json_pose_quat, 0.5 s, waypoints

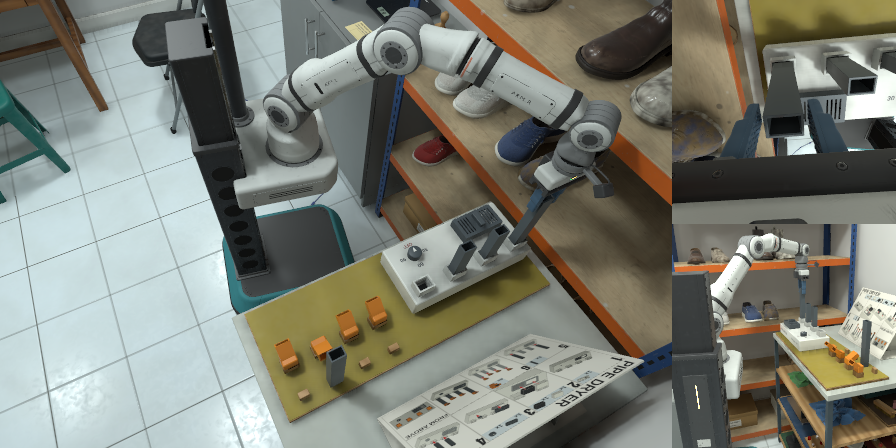R 520 -462 258, 0 -1 -100, -98 -21 0, 43. Base. Camera -71 -888 1044, 15 51 -84, 97 -26 2
{"arm": {"position": [0.520, -0.462, 0.258], "rotation": [0.003, 0.778, -0.628, 0.001], "gripper": 0.043}, "base": [0.000, 0.000, 0.000]}

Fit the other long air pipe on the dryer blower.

{"arm": {"position": [0.518, -0.463, 0.281], "rotation": [0.003, 0.778, -0.628, 0.000], "gripper": 0.052}}
